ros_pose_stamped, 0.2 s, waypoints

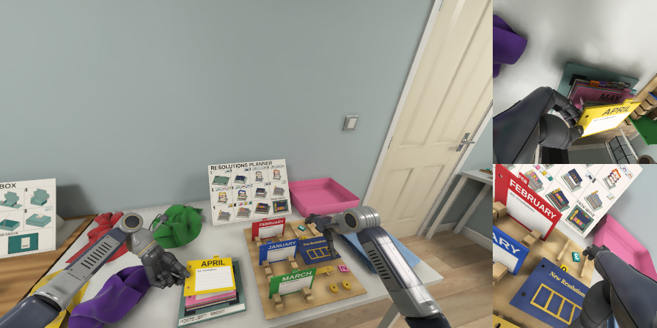R 523 -397 75, 0 0 -100, 100 0 0, 96, tips 15 -36 106, 21 130 107, 4 130 108, -12 131 105, -30 123 86. L 475 94 94, -56 -83 -10, -1 -12 99, 0, tips 15 -40 124, 24 -55 125, 7 -54 125, -10 -43 56, -22 -41 51. Base. Head -12 24. Camera 124 -20 615, 89 -19 -41, -21 -98 0
right_pose: {position: {x: 0.5225, y: -0.3965, z: 0.0754}, orientation: {x: -0.707, y: -0.707, z: 0.000, w: 0.002}}
right_gripper: {position: 0.0960}
right_thumb: {thumb_x: 0.0151, thumb_y: -0.0363, thumb_z: 0.1064}
right_index: {index_x: 0.0209, index_y: 0.1297, index_z: 0.1068}
right_middle: {middle_x: 0.0037, middle_y: 0.1300, middle_z: 0.1082}
right_ring: {ring_x: -0.0122, ring_y: 0.1308, ring_z: 0.1049}
right_little: {little_x: -0.0299, little_y: 0.1228, little_z: 0.0861}
left_pose: {position: {x: 0.4745, y: 0.0940, z: 0.0942}, orientation: {x: 0.716, y: -0.195, z: -0.215, w: 0.635}}
left_gripper: {position: 0.0000}
left_thumb: {thumb_x: 0.0153, thumb_y: -0.0402, thumb_z: 0.1240}
left_index: {index_x: 0.0240, index_y: -0.0546, index_z: 0.1249}
left_middle: {middle_x: 0.0065, middle_y: -0.0540, middle_z: 0.1246}
left_ring: {ring_x: -0.0100, ring_y: -0.0426, ring_z: 0.0559}
left_little: {little_x: -0.0218, little_y: -0.0414, little_z: 0.0508}
base: {forward: 0.0000, left: 0.0000, turn_left: 0.000}
head: {pan: -0.210, tilt: 0.420}

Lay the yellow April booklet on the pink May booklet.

right_pose: {position: {x: 0.5225, y: -0.3966, z: 0.0755}, orientation: {x: -0.707, y: -0.707, z: -0.001, w: 0.002}}
right_thumb: {thumb_x: 0.0149, thumb_y: -0.0367, thumb_z: 0.1063}
right_index: {index_x: 0.0209, index_y: 0.1297, index_z: 0.1067}
right_middle: {middle_x: 0.0037, middle_y: 0.1302, middle_z: 0.1082}
right_ring: {ring_x: -0.0121, ring_y: 0.1309, ring_z: 0.1048}
right_little: {little_x: -0.0305, little_y: 0.1250, little_z: 0.0828}
left_pose: {position: {x: 0.4747, y: 0.0948, z: 0.0908}, orientation: {x: 0.710, y: -0.204, z: -0.211, w: 0.640}}
left_gripper: {position: 0.0004}
left_thumb: {thumb_x: 0.0172, thumb_y: -0.0555, thumb_z: 0.1178}
left_index: {index_x: 0.0222, index_y: -0.0470, index_z: 0.1219}
left_middle: {middle_x: 0.0058, middle_y: -0.0469, middle_z: 0.1213}
left_ring: {ring_x: -0.0101, ring_y: -0.0428, ring_z: 0.0558}
left_little: {little_x: -0.0211, little_y: -0.0406, little_z: 0.0512}
head: {pan: -0.210, tilt: 0.418}
